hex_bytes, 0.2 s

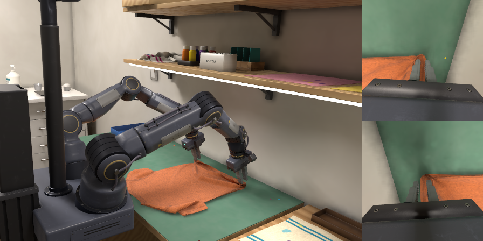R 287 575 1301, 25 95 18, -77 31 -56, 18. L 101 577 1555, 25 95 18, 77 -31 56, 10. Base. Camera 615, 1 24 97, 100 -4 0

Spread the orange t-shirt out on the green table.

8027EA801800800800A9580180F7F6800800800A98800800800
